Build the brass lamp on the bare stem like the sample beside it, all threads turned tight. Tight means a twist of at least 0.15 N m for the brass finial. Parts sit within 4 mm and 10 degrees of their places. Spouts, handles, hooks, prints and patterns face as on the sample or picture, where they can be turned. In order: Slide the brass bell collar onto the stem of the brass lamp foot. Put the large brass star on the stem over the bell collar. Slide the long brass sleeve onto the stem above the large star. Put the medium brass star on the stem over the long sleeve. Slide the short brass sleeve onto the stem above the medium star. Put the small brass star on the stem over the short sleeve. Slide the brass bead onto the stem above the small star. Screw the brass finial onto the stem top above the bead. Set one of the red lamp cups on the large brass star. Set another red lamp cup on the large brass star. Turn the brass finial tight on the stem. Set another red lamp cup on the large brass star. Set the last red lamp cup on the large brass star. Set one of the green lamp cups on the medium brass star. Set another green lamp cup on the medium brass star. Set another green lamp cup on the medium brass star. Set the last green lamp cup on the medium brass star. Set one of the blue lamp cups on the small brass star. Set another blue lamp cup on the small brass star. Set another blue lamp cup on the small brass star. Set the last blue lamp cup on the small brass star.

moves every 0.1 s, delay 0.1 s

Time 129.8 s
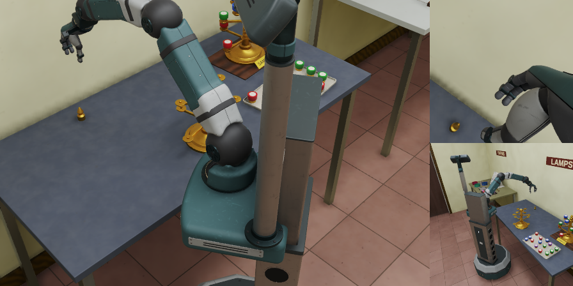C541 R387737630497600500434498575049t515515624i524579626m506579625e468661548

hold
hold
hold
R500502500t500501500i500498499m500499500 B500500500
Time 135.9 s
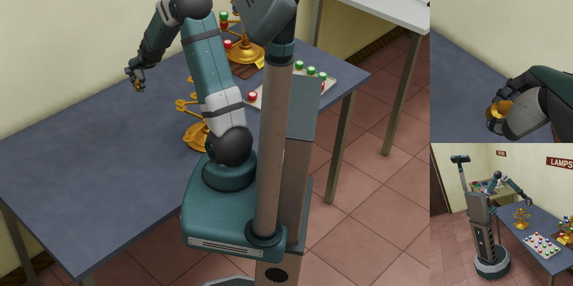C541 R443761623499600500455500589019t515531623i524565625m506564624e489648542

R550474490500508499500t503516495m499493497
R550474490499509499500
R550473490499510499500
R551474490499510499500
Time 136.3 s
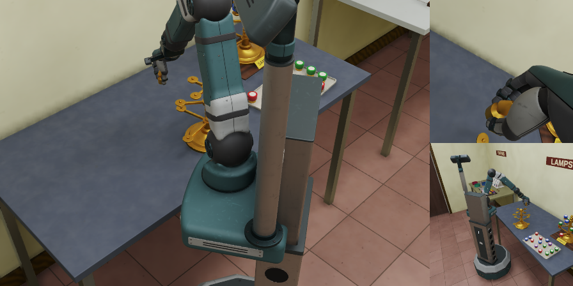C541 R463750618499600500466500594019t516531624i524565625m506564624e499641529

R551474490500510499500
R552475491500511499500
R552477491500512500500
R549482491499512500500
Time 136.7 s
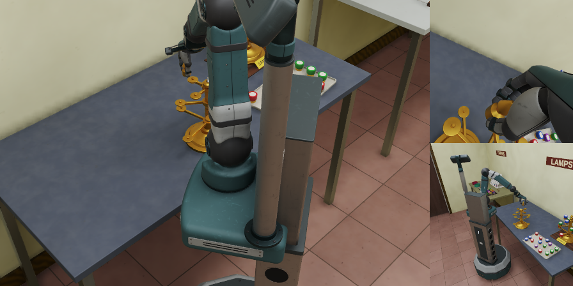C541 R483740614499600501482499598019t516531624i524565625m506564624e506638514

R539493493499509499500
R527502496500506499500
R515504499
hold
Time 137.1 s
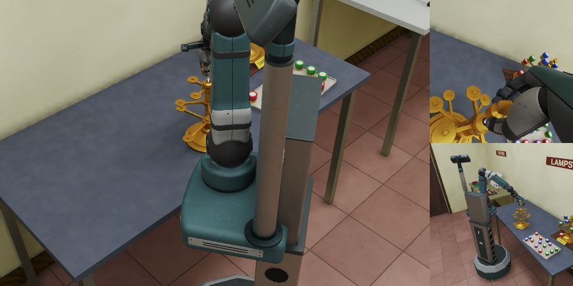C541 R494739611499600500491500600019t516531624i524565625m506564624e508637510

hold
hold
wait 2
R501504500500502501500
R501508500500505503500
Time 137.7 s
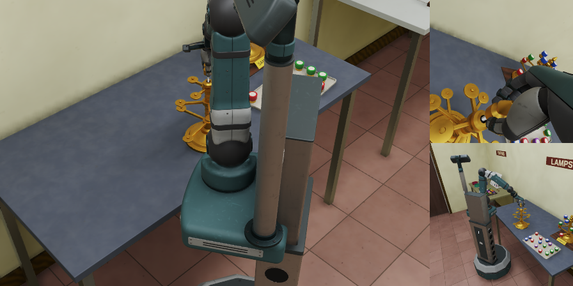C541 R495739611500600500491500600019t516531624i524565625m506564624e508637510

R501509500500504503500
R501509500500503502500
R501509500
R500509500
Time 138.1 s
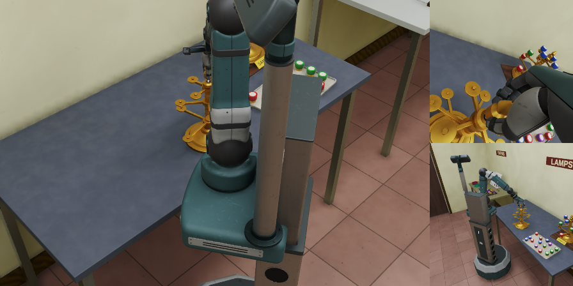C541 R495743611496600500497500600019t516530624i524565625m506564624e508637513

R500507500t501515496
hold
hold
hold
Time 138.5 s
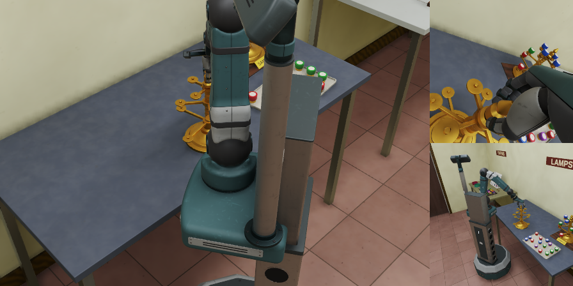C541 R495746611496600500497500600019t516531624i524565625m506564624e508638514

R500498499t501512497i499492498m500495499
Rt500504499i500497499m500498499
R500497500498499499500t500499500i500501500m500501500
R500497501493499499500t500497500i500503500m500503500
R499496503485499498500t500495500i500504500m500504500
R499496505478497497500t500487500i500510499m500512500
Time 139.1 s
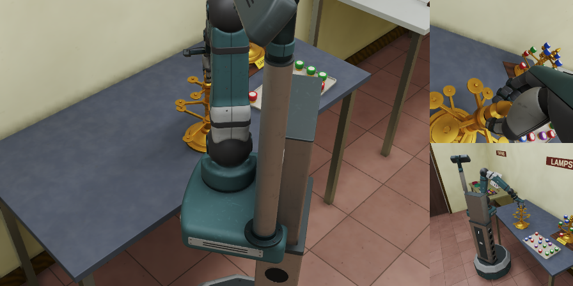C541 R495745611497600493496507600024t515529624i524568626m506566624e507638517

R498496506473494495500t500489500
R498497506471490494500i500506500m501507501
R497498505472484494500i500501500
R497498504476476495500t500500501i500499501m501499501
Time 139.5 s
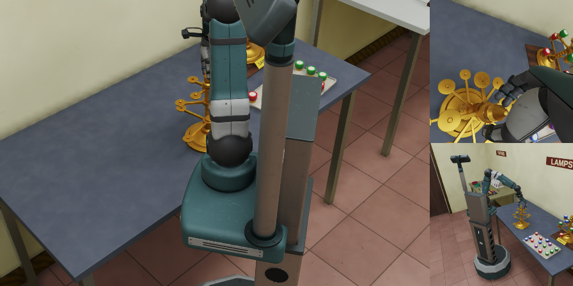C541 R495743612508589456487545588044t515518624i524577625m506577625e505643535

R495499501486461496500t500501500i500498500
R494500497495447498500m500499500
R494500494499441500500
R496500493500440500500
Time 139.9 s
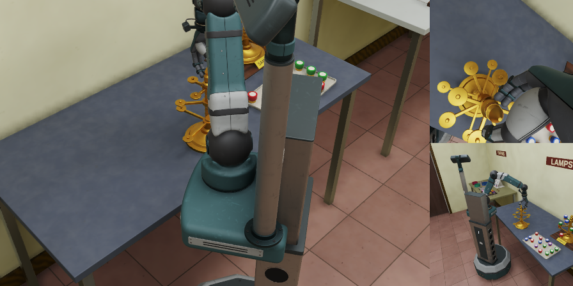C541 R494742613537580453451560563042t515518624i524575625m507576625e503646542

R498500494500440500500
R499500493500439500500
R500500493500439500500
R502501493500439500500
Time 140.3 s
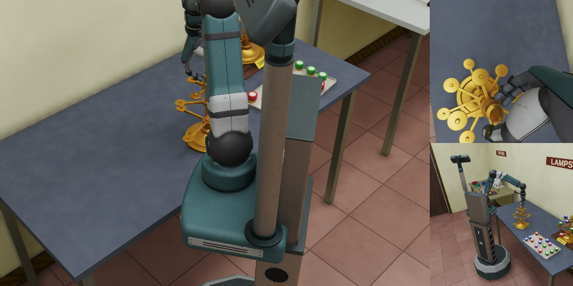C541 R494742611560580506420560493042t515518624i524575625m507576625e502643536

R503500494500440500500
R504500495499440500500
R506500496499440500500
R506501497500442500500t500505500i500494500m500494500
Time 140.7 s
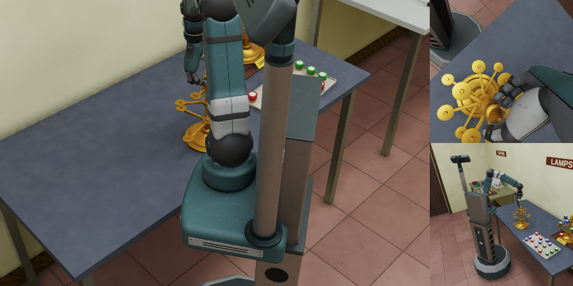C541 R494743611533580550456560434042t515518624i524575625m507576625e503641529

R505501498500455500500t500511500i500488500m500488500
R503500499500471500500m500488500
R501500501500486500500t500509500i500495500m500495500
R500500501t500501500i499500500m500498499
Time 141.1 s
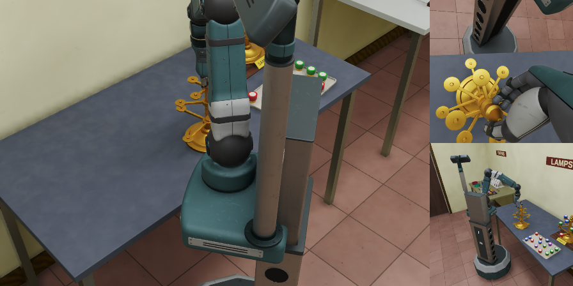C541 R495743610501580560499560420028t516524625i524566626m507568626e504640526

Rt499505498i499498499m500496498
Rt500508497i499496498m499494497
R499500501500504500500t500510497i499495498
R497500501500525500500t500508498i500497499
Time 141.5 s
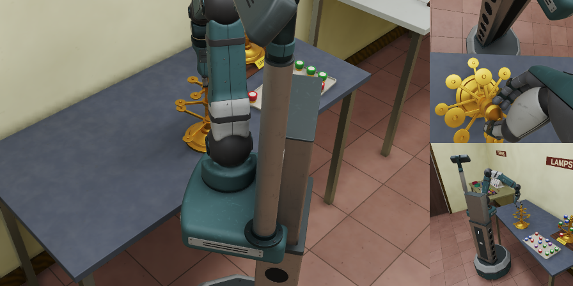C541 R495743610500580560500560420027t516525624i524566625m506568626e504640526

R494500502500547500500t499506499m500495499
R493500504500558500500m500496499
R494501505500561500500
R496501506501561500500
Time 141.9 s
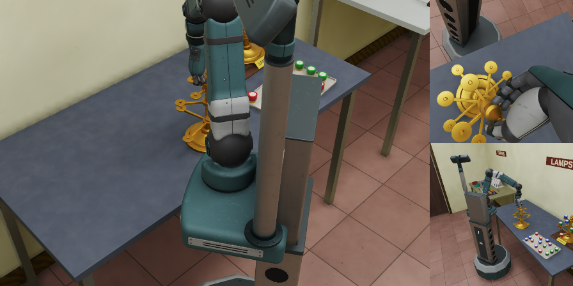C541 R494743611538580546450560438027t515525624i524566625m506568625e502642532

R498501507501561500500
R499501507500561500500t500508499m500495499
R501501507500561500500t501509498i499497499
R503501507500561500500
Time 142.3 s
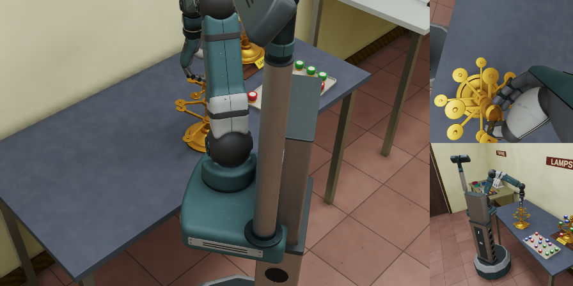C541 R493743612560580506421560491027t515525624i524565625m506568625e501644537

R504501506500561500500
R506501505500561500500i499497500m500494498
R507501503500561500500
R508501501500561500500
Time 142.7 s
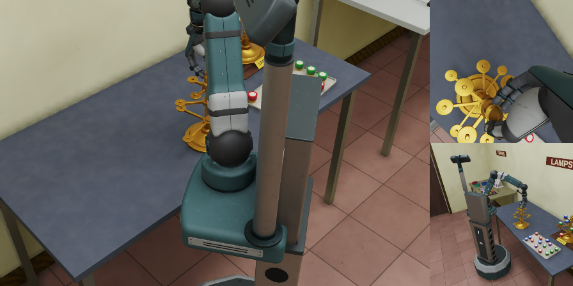C541 R494743613538580453450560562026t515525624i524566625m506568625e503646542

R508501500500561500500
R508501498500561500500
R508501496500561500500
R507501495499561500500
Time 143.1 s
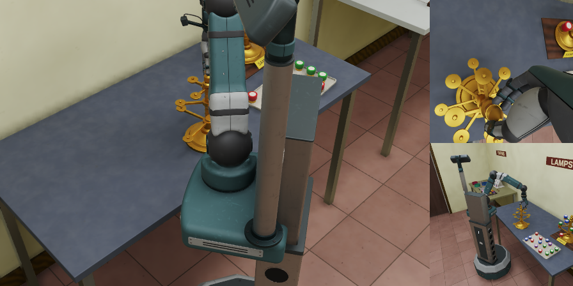C541 R495743613487580442518560578026t515525624i523565625m506568625e506645540

R506501493499561500500
R504501492499561500500
R503501491499561500500
R501501491499560500500
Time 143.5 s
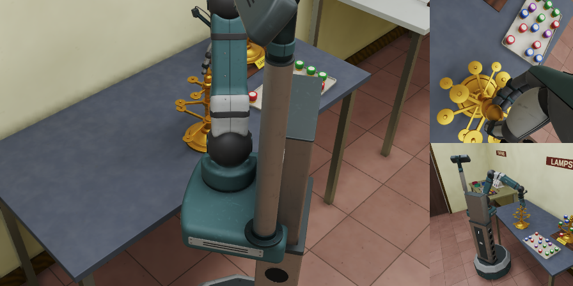C541 R496743612446580474572560535026t515525624i523566625m506568625e507642533

R499501491499561500500
R498501491500561500500
R496501492500561500500
R494501493499561500500
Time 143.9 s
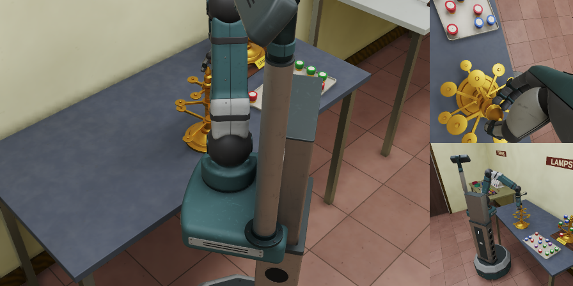C541 R496743611445580526572561467026t515525624i523566625m506568625e507640526

R493501495499558500500t500506499m500496499
R494501497500545500500t500502500i500499500m500499500
R496501498500529500500t500499500i500501500m500501500
R498501499500514500500t500497500i500503500m500504500
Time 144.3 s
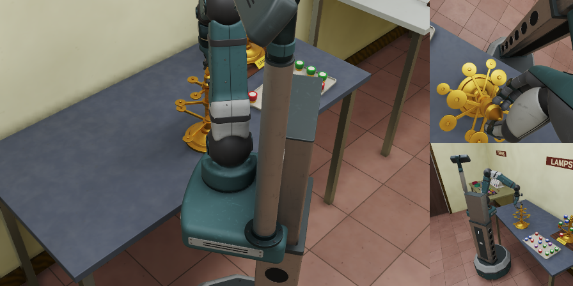C541 R495743611474580555534560428027t515525624i524566625m506568625e506640525

Rt500495500i500506500m500506500
R499501500t500493500i500510500m500506500
Rt500496500
Ri500504500
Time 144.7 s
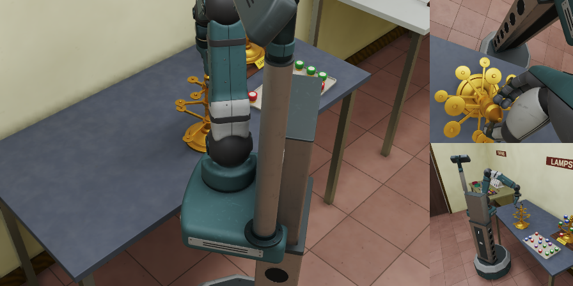C541 R495743610481580557525560424039t515519624i524573625m506574625e505640525

hold
R502499501500487500500
R504498502500463500500
R506498504500446500500
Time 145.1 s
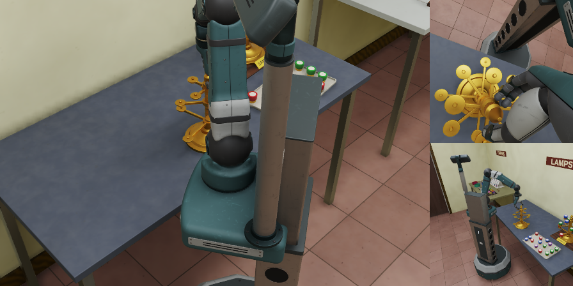C541 R495743611473580554536560429042t515518624i524576625m506575625e506640525

R505499505500440500500
R503499506500439500500
R502500506500439500500
R501500507500439500500
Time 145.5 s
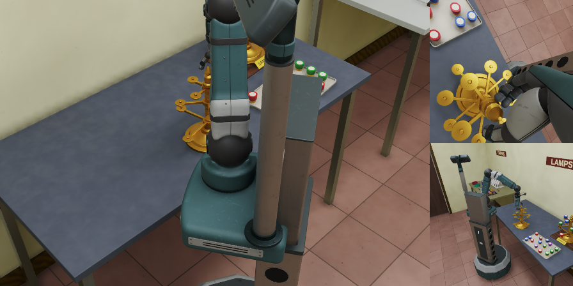C541 R496742611442580514578560481042t515518624i524576625m506575625e507641529

R499500507500439500500
R498500506500439500500
R496500506500439500500
R495500505501439500500
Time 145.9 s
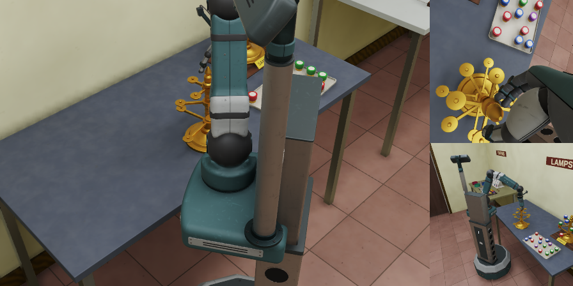C541 R496743612452580463563560548042t515518624i524576625m506575625e507643537

R494500503501439500500
R493500501500439500500
R493500500500439500500
R493500500500439500500
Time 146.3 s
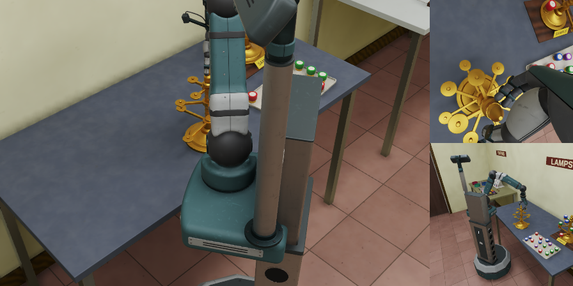C541 R495743613499580440501560580042t515518624i524575625m506575625e505646541

R493499498500439500500
R494500496500439500500
R496500494500439500500
R497500494500439500500
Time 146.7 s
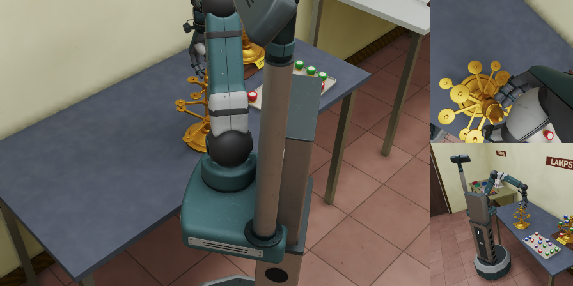C541 R494743612542580457445560558042t515518624i524575625m506575625e503646542

R498500493500440500500
R499500493500439500500
R501499493500439500500
R503500493499439500500
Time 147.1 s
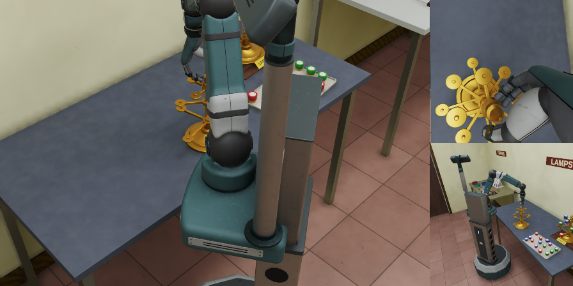C541 R494743611559580513422560484042t515518624i524575625m506575625e502643535

R504500494499439500500
R505501496500439500500
R506501497500440500500
R505501498500448500500t500513500i500488500m501488500
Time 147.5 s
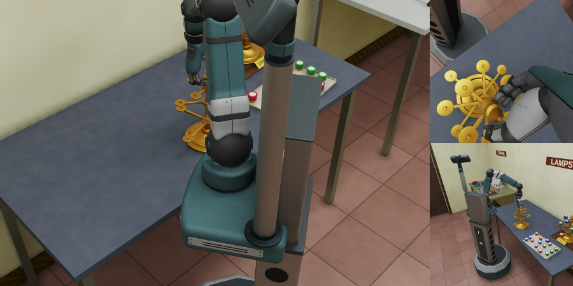C541 R494743611527580554463560429042t515518624i524575625m506575625e503641528

R503501499500463500500
R502501499500479500500t500505500i500494500m500495500
Rt500503499m500499499
Rt500508498i499499499m500498498
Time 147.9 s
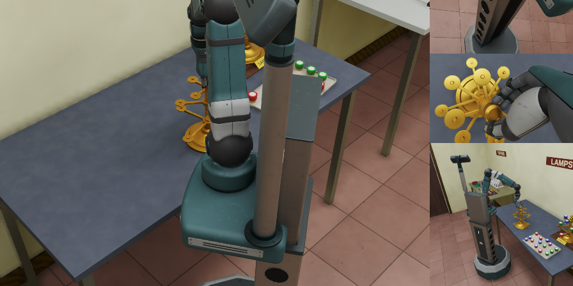C541 R495743610500580560500560420029t515524625i524568626m506569626e504640526

R500500501500500500500t500509498m500497498
Rt500511497i499495498m500494498
hold
Rt501511498m500493498
R499500500500504500500i500496499
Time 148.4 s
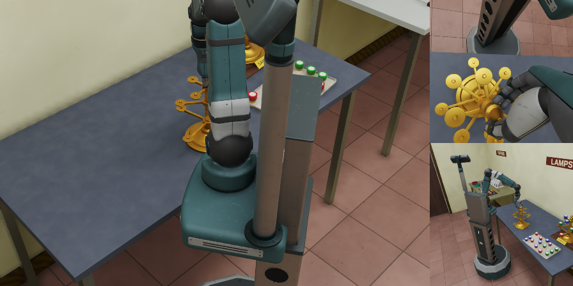C541 R495743611500580560500560420028t515525624i523567625m507569625e504640526

R497500501500525500500
R495500502500547500500
R494501503500558500500
R494501504500561500500
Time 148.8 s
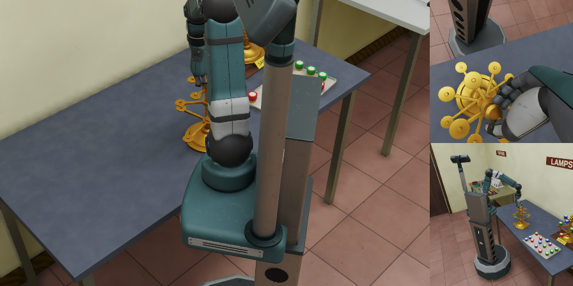C541 R494743611532580550457560432028t515526624i524567625m507569625e503641530

R496501506500561500500
R497501507501561500500
R499501507501561500500
R501501507500561500500
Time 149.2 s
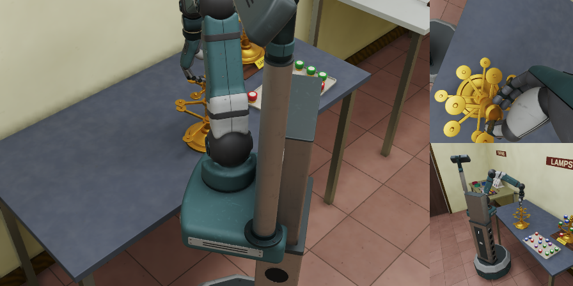C541 R493743612559580513422560482027t515525625i524567625m507569625e501643536

R503501506500561500500
R504501506500561500500
R505501505500561500500
R507501503500561500500
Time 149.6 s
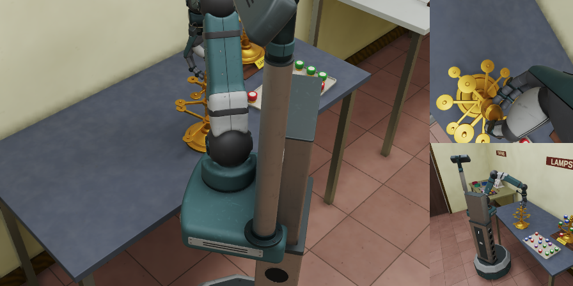C541 R494743613547580462437560549027t515525625i524567625m507569625e502646541

R507501502500561500500
R508501500500561500500
R508501498500561500500
R507501497500561500500
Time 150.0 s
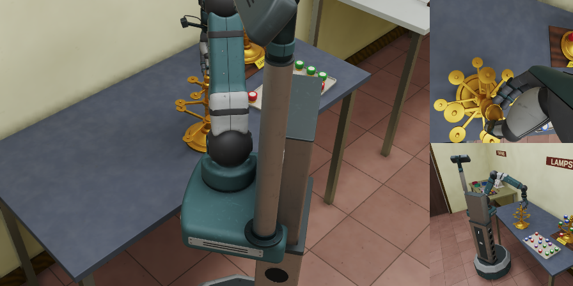C541 R495743613500580440500560580027t515526625i524567625m507569625e505646542

R507501495500561500500
R506501494499562500500
R504501493499561500500
R503501492500561500500
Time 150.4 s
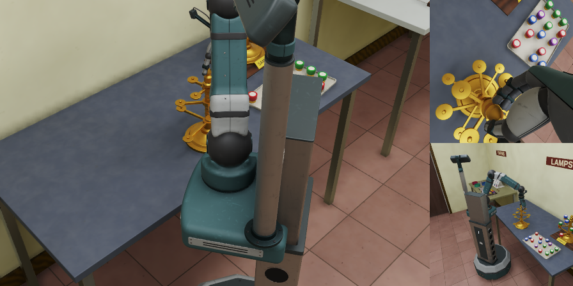C541 R496743612449580468567560543027t515526625i524567625m507569625e507643535

R501501492500561500500
R499501492499561500500
R498501492499561500500
R496501493500561500500
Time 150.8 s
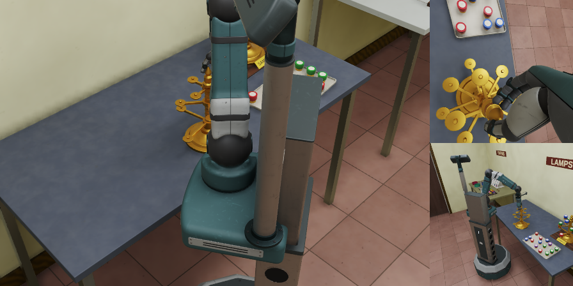C541 R496743611443580519576560475027t515526625i524567625m507569625e507640528

R495501494500561500500
R494501495499558500500t500508498i499498500m500495499
R495501497499545500500t500503500i500499500m500498500
R496501499500529500500t500499500i500501500m500501500
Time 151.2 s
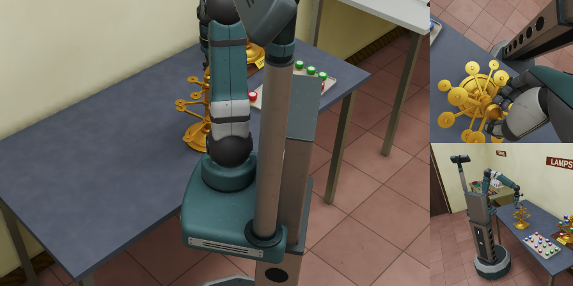C541 R495743610474580554535560428028t516525625i524567625m507569625e506640525

R498501500500514500500t500497500i500503500m500504500
R499501500500505500500t500495500i500505500m500506500
Rt500493499i500508500
Rt500495500
